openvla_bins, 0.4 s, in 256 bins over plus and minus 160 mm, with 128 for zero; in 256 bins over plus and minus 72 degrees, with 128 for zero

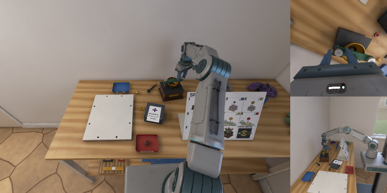R 254 -133 976, 0 66 75, -84 41 -36, 44. Base. Head -3 49. Camera 800, 0 -66 -75

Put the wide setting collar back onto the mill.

128 114 112 128 128 128 102 128 128 128 128 128
